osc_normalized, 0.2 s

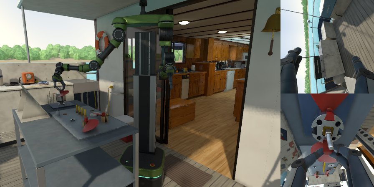R 299 -745 168, 11 37 -92, -91 42 6, 10, tips 0 -15 145, 12 14 146, -12 11 146. L 495 312 332, 91 20 -37, -36 -8 -93, 126, tips 0 75 145, 12 -74 147, -12 -74 147. Base. Camera 1697 360 456, -96 -22 -20, -23 97 0

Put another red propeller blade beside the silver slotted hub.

[0.004, 0.001, -0.035, 0.000, 0.000, 0.000, 1.00, 0.000, -0.027, 0.017, 0.000, 0.017, 0.011, 0.000, 0.015, 0.006, 0.000, 0.000, 0.000, 0.000, 0.000, 0.000, -1.00, 0.000, 0.000, 0.000, 0.000, 0.000, 0.000, 0.000, 0.000, 0.000, 0.000, 0.000, 0.000]
